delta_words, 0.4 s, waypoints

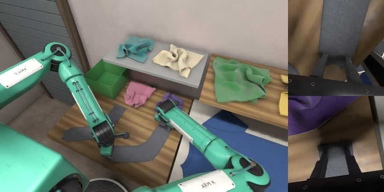R 114 784 449, 7 99 13, 85 1 -52, 39. L -173 777 303, 0 100 -1, -2 -1 -100, 39. Base. Camera 808, -1 75 66, 100 1 0

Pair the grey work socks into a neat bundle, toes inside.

R right 1 down 11 away 1 L left 1 down 11 near 1 B500500500
